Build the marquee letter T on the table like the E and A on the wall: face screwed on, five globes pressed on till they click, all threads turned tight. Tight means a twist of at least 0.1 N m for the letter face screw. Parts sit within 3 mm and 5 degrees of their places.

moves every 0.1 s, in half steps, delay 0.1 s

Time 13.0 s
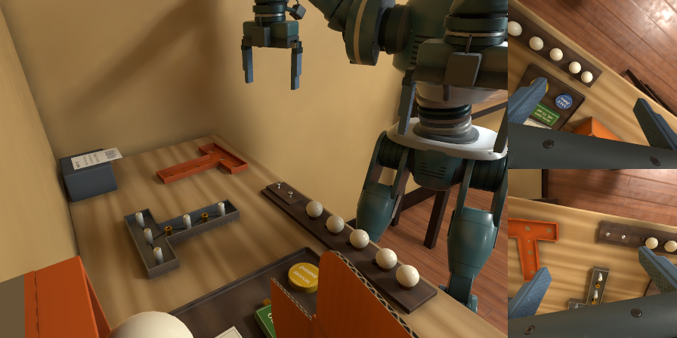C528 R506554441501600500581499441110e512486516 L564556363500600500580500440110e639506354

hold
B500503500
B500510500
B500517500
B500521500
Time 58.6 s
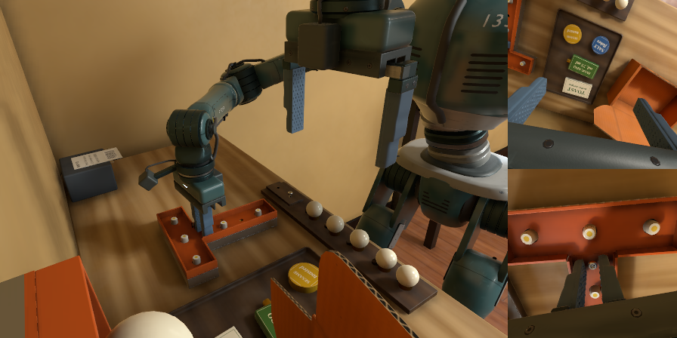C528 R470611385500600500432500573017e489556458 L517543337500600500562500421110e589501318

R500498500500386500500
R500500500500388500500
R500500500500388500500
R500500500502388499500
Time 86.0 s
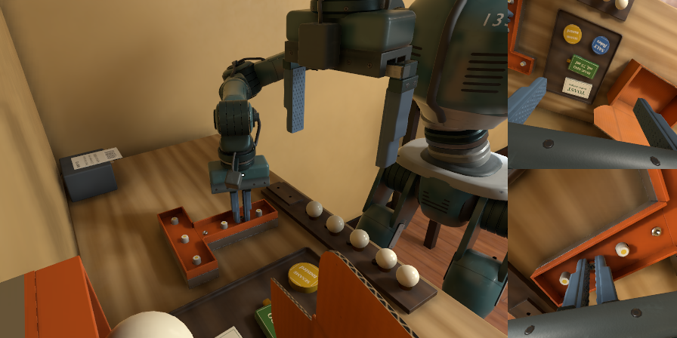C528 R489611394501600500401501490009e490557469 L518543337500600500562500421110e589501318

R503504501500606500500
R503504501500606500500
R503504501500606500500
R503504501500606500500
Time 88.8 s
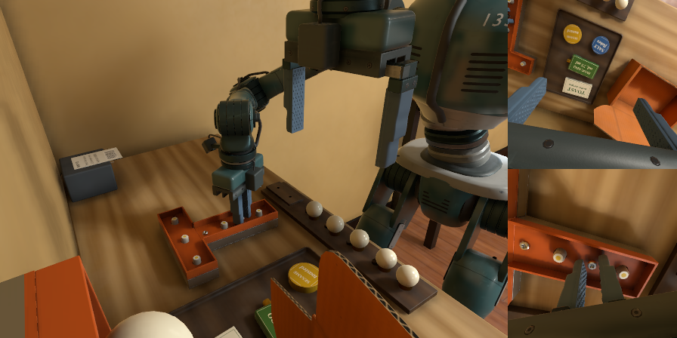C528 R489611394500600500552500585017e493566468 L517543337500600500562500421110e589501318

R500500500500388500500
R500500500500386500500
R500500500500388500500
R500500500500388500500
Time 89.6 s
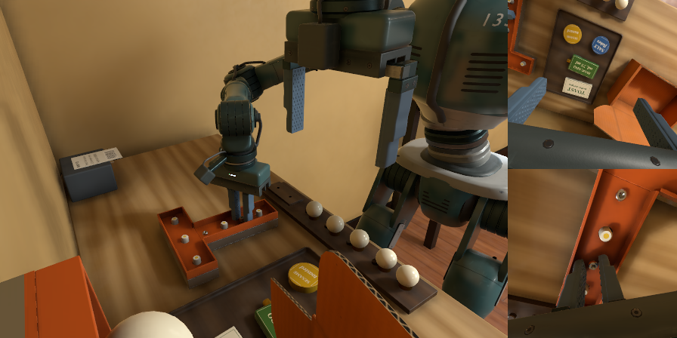C528 R489611394500600500408500539017e490559469 L517543337500600500562500421110e589501318

R500500500500388500500
R500500500500388500500
R500500500500388500500
R500500500500386500500
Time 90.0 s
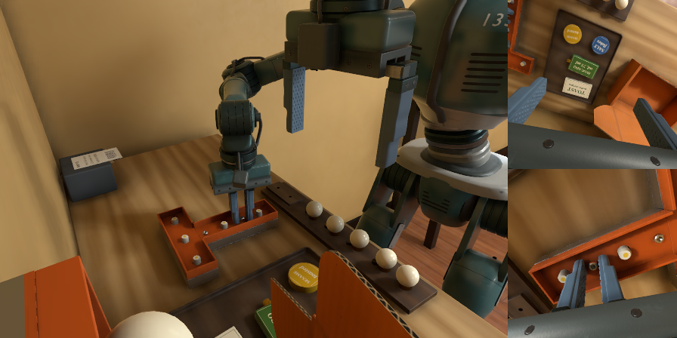C528 R489611394500600500408500460017e489556470 L517543337500600500562500421110e589501318

R500500500502388499500
R500500500502388499500
R499500498500388500500
R500500500500388500500
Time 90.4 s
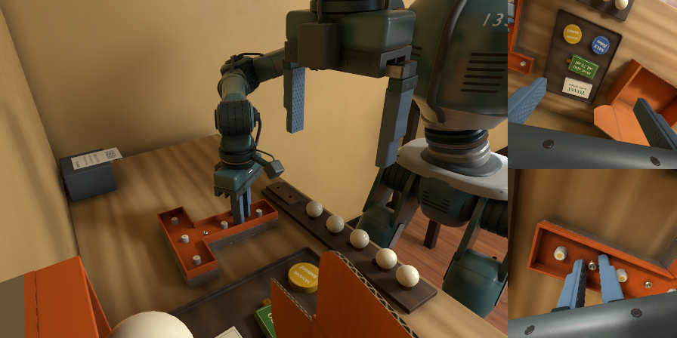C528 R489611394500600500466500406017e488553469 L517543337500600500562500421110e589501318

R500498500500388500500
R500500500500386500500
R500500500500388500500
R500500500500388500500
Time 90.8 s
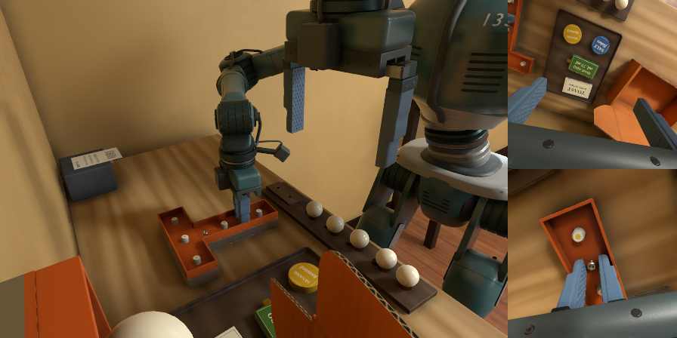C528 R489611394500600500545499411017e488551469 L517543337500600500562500421110e589501318

R500500500500388500500
R500500500500412500500
R500500500500454500500
hold
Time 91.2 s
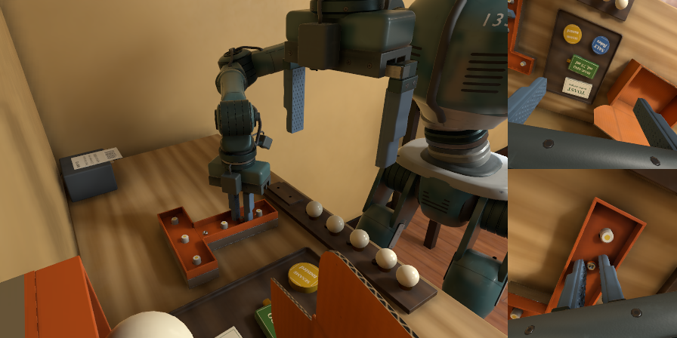C528 R489611394501600499594499466017e487549469 L517543337500600500562500421110e589501318

hold
hold
R500500500500500500483
hold
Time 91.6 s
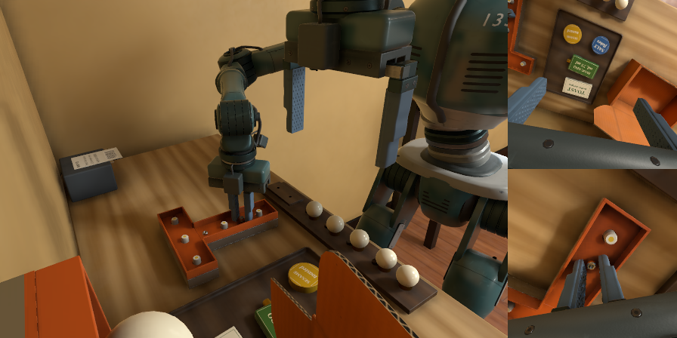C528 R489611394501600499596499471017e487549469 L517543337500600500562500421110e589501318

hold
hold
R500500500500524500500
R500500500500568500500
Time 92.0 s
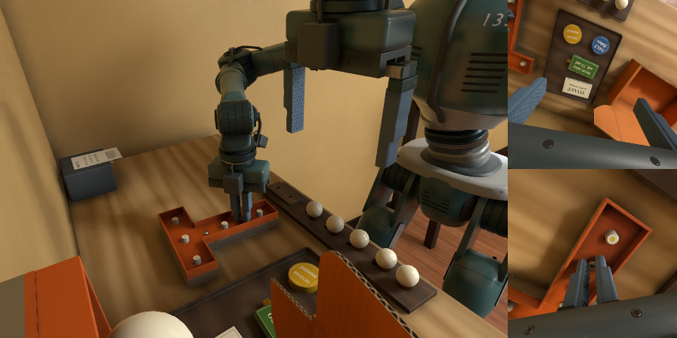C528 R489611394501600499595499470009e487549469 L517543337500600500562500421110e589501318

R500502500500600500500
R500502500500612500500
R500502500500612500500
R500502500500612500500
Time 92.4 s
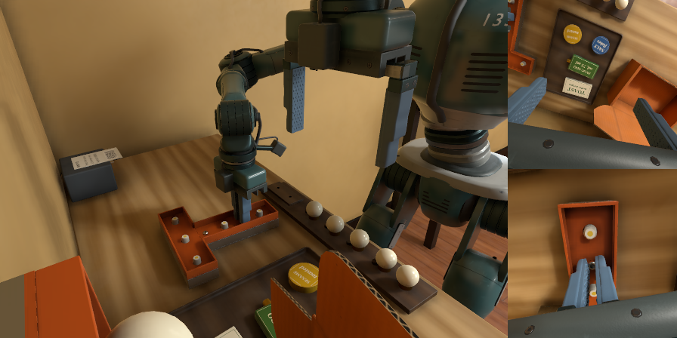C528 R489611394500600500554500416009e488551469 L517543337500600500562500421110e589501318

R500502500500612500500
R500502500500612500500
R500502500500614500500e501506502
R500502500500614500500
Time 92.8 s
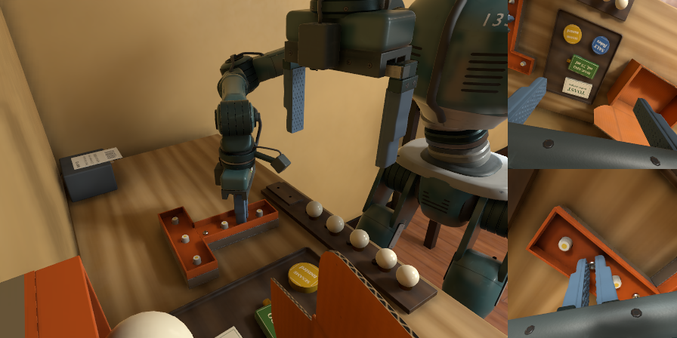C528 R489611394500600500476500403009e488553469 L518543337500600500562500421110e589501318

R500502500500612500500
R500502500500610500500
R500502500498612501500
R499502498498612501500
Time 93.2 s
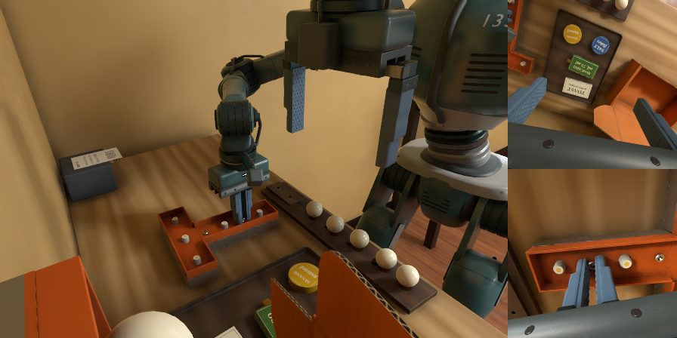C528 R489611394500600500418500442009e489555469 L518543337500600500562500421110e589501318

R499502498500612500500
R499502498500612500500
R499502498500612500500
R500502500498614501500
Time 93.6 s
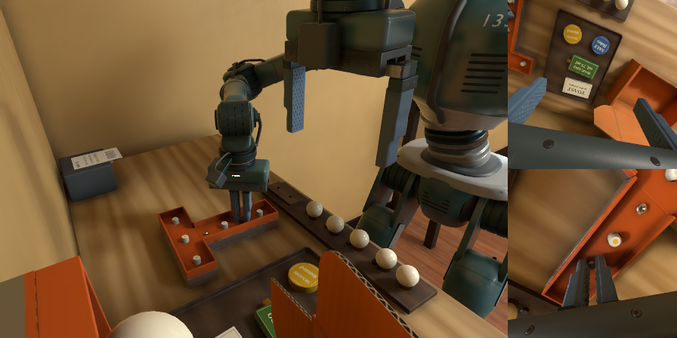C528 R489611394500600500404500529009e490558469 L518543337500600500562500421110e589501318

R500502500498612501500
R500502500500612500500
R500502500500612500500
R500502500500614500500
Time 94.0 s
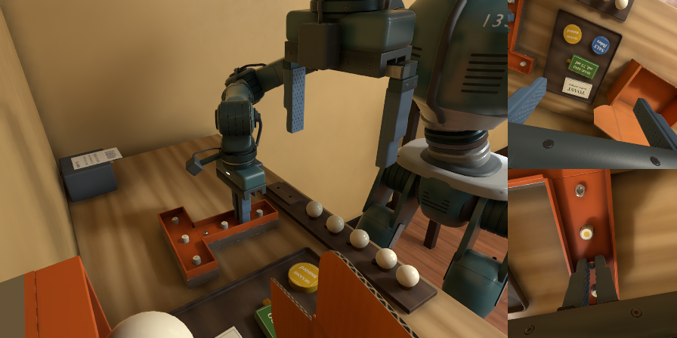C528 R489611394500600500446500584009e491561469 L518543337500600500562500421110e589501318

R498502501500612500500
R498502501500612500500
R498502501500612500500
R500502500500612500500
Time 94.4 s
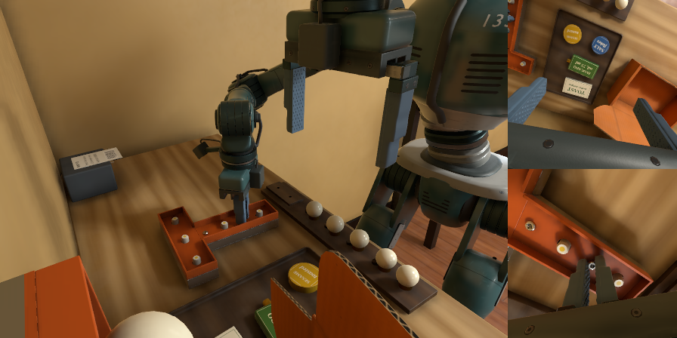C528 R489611394500600500534500594009e493565469 L518543337500600500562500421110e589501318

R500502500500614500500
R500500500500612500500
R500500500500588500500
R500500500500546500500
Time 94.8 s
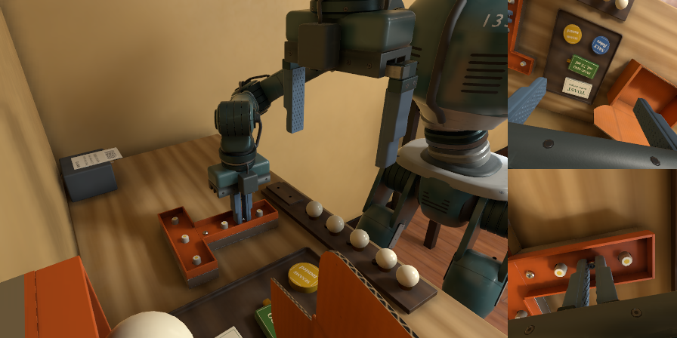C528 R489611394500600500591500542009e495569468 L517543337500600500562500421110e589501318

hold
hold
R500500500500500500510
R500500500500500500508
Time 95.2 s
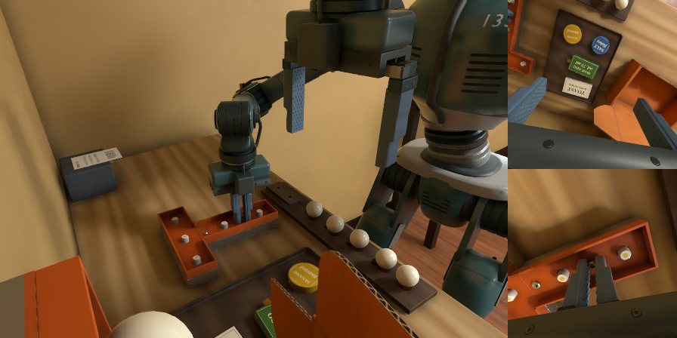C528 R489611394500600500595500531009e495570467 L517543337500600500562500421110e589501318

hold
hold
R500500500500492500500
R500500500500454500500
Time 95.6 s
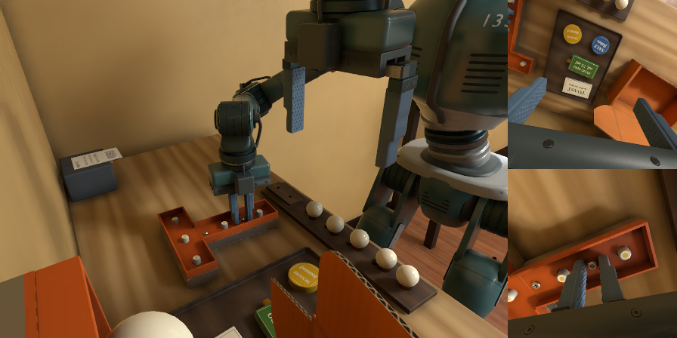C528 R489611394500600500595500532017e495570467 L517543337500600500562500421110e589501318

R500500500500414500500
R500500500500392500500
R498498501500388500500
R498498501500388500500
